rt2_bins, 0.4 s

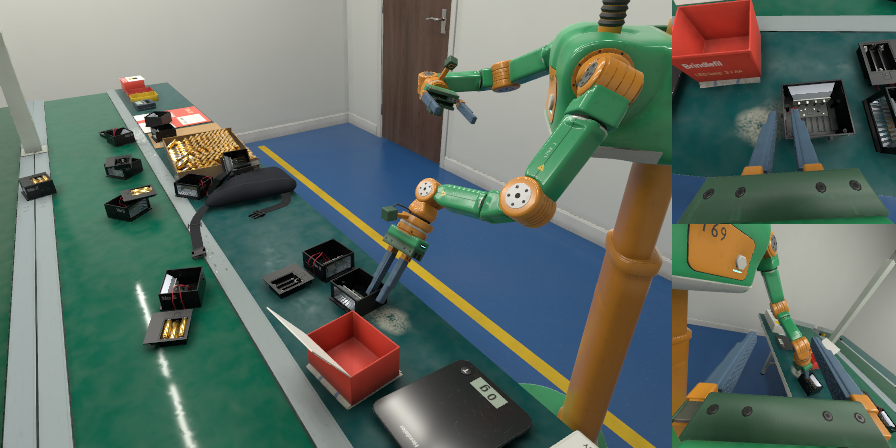R 320 -61 314, -37 93 -7, 87 37 32, 80. L 427 277 39, 38 51 -77, 80 -60 1, 19. Camera 270 1046 640, 26 -83 -49, -96 -28 -4

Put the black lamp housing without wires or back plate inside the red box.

0 128 128 128 128 128 128 0 128 128 128 128 128 128 212
